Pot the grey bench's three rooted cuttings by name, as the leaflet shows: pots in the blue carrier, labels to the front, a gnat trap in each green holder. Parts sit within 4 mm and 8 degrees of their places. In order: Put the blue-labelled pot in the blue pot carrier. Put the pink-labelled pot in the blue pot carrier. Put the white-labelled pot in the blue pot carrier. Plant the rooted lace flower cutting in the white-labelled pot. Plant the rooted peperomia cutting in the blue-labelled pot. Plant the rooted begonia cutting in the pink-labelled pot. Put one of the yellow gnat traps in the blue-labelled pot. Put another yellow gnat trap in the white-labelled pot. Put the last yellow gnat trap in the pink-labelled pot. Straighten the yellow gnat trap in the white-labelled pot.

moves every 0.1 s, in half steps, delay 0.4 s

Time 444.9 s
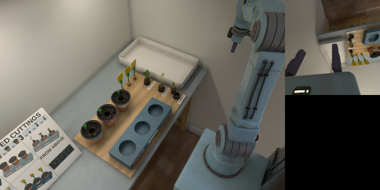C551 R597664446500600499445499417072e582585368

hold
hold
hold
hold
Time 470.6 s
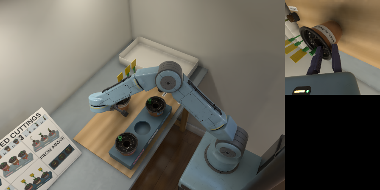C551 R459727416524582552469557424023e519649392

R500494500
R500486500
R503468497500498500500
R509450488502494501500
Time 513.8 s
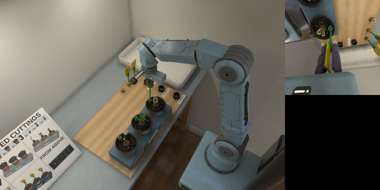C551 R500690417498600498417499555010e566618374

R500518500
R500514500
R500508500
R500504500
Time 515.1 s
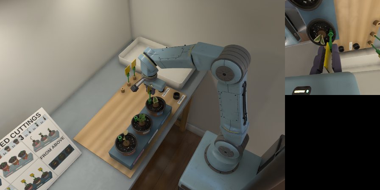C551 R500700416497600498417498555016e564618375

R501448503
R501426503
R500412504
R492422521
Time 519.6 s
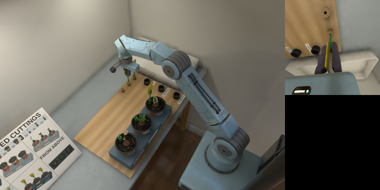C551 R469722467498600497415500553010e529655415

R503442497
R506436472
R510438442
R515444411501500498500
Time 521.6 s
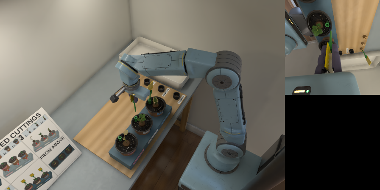C551 R483688393500600501416500554010e558619369

hold
R498504495
R494510487502500501500
R495522485
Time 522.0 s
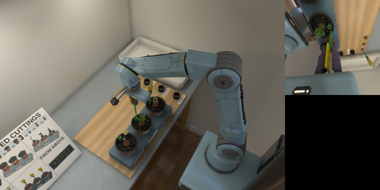C551 R483689392501600501416500554010e558619368

R497532490503500499500
R498534495
R499532497502500501500
R500526500
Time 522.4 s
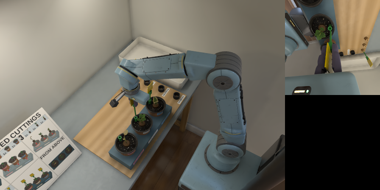C551 R483691390501600502416500554010e558619368

R499520502
R499514502
R500508500
hold
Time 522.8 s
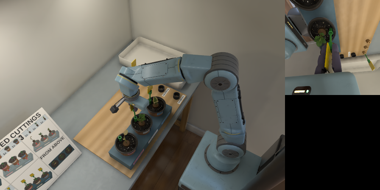C551 R482698389501600503416499554010e556620368

hold
R500502500500500500510
R500502500500500500505
hold
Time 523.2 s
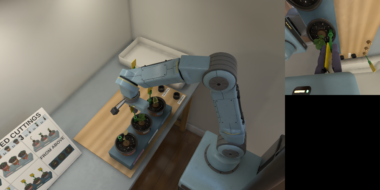C551 R482701389501600503416499554010e555620368

hold
R500494500
R499486502
R497472501
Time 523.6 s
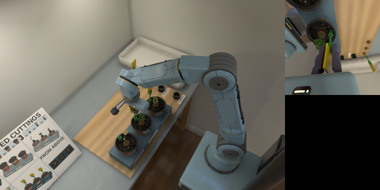C551 R482701389501600503416499554016e555620368

R498454499
R501436498
R501420498
R499424513
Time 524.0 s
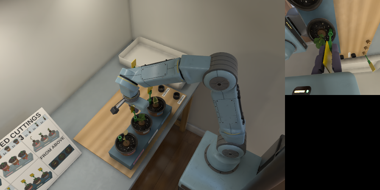C551 R482699389501600503416499554016e555620368

R501438537
R504464568498500499500
R505488594
R506510612497498501500
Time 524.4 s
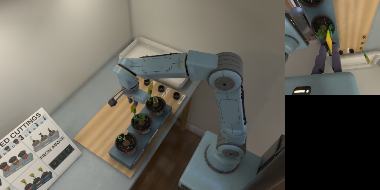C551 R482684389501600503416499554016e558619367

R506524618
R506532618497498501500e473522558
R506538614
R507542614499498502500
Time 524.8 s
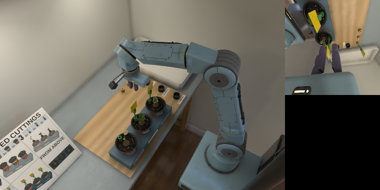C551 R483677405501600502416500554016e557620371

R507546610499498502500
R506548607497498501500
R505548603
R506544596
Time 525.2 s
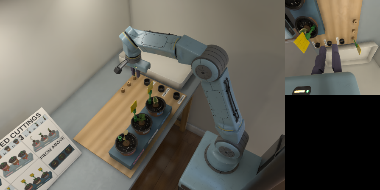C551 R484685431500600500415500552016e551624383

R504538583499500502500
R504530568
R503522553
R503514537500498500500
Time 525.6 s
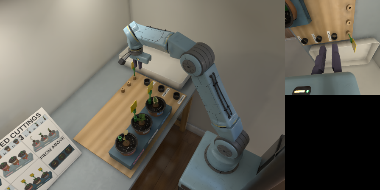C551 R485695454500600498414501551016e544633398

R501510526
R500506517
hold
hold
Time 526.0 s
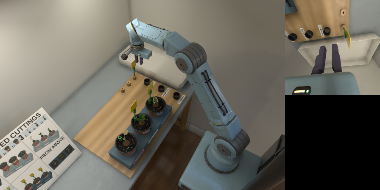C551 R486701468499600498414500551016e541641409

hold
hold
R493500508500502500508
R485498518
R471502530499502502500
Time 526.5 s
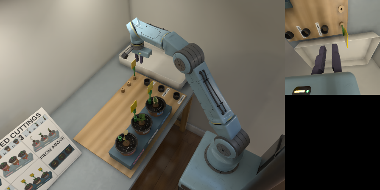C551 R486702471499600497414500550016e540644412

R461506539500504504500
R465528536
R475550525501504503500
R488564510
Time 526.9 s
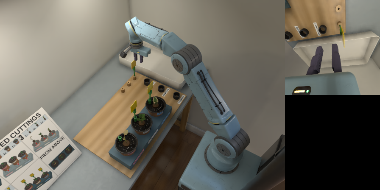C551 R483702474499600497414500551024e538646413

R495566502
R499558497
R501546496
R501530496
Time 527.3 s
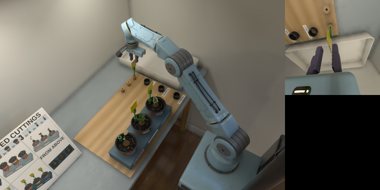C551 R477709480497600498416498554024e532657420

R503516499
R503506499
hold
R500500500
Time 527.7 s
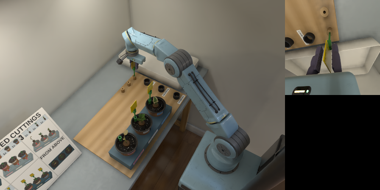C551 R477721480497600498416498554024e532659421

hold
R500500500500500500476
hold
hold
hold
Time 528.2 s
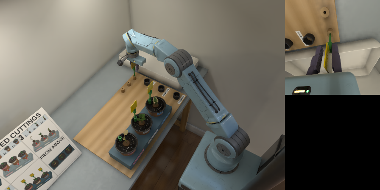C551 R477722480496600498416498554024e532658420

hold
hold
hold
R500490500
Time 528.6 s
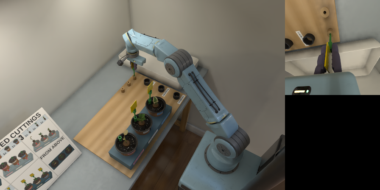C551 R477722480496600498416498554011e532658420

R500478500
R499458502500500500500
R499442497
R489430479
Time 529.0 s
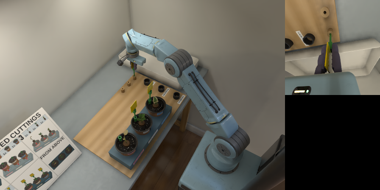C551 R477722480497600498416498554010e532658420

R477426455
R467438425
R463452402e501448441
R463462385501500498500e504444433
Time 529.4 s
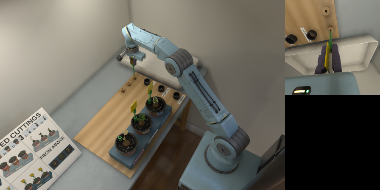C551 R477712479497600498416498554010e532657420

R468470383
R471474380
R475476381
R480480379
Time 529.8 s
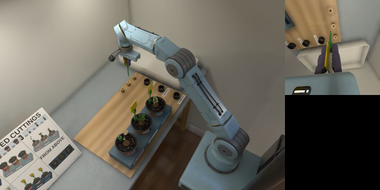C551 R469699461497600498416498554010e532648410

R484480376
R487482377
R490484376501500498500
R494484376
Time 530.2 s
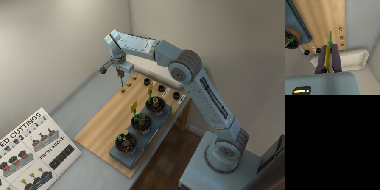C551 R464694435497600499416499554010e533638394

R499484375
R504488379
R507490383
R511492395
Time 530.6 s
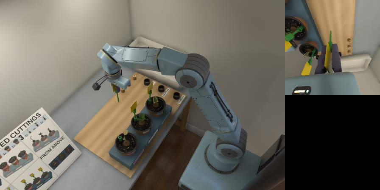C551 R462690408498600499416499554010e537630380

R513496411
R515502429
R514506447
R510508468
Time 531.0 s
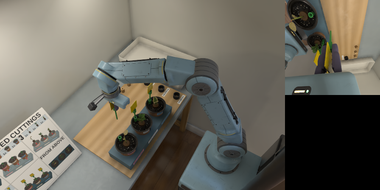C551 R463687381498600499416499554010e542625368

R505510482
R502508494
hold
hold
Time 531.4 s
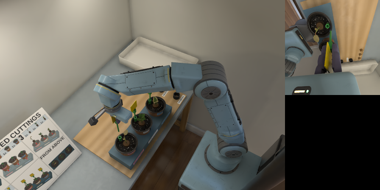C551 R466688367498600499416499554010e546623363

hold
R500504496
R501512492
R501524492501500503500
R500532496
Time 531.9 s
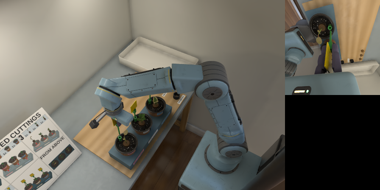C551 R466689366498600499416499554010e547623362

R501534498
R500530500
R500522500
R500518500
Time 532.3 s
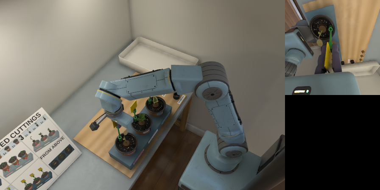C551 R467692365498600500416498554010e547623361

R500512500
R500506500
hold
hold
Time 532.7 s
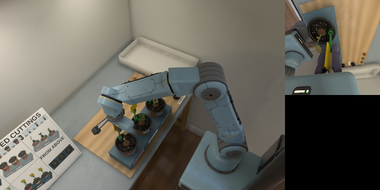C551 R467699365497600500416498554010e546623361

R500500500
hold
R500500500500500500510
R500500500500500500505
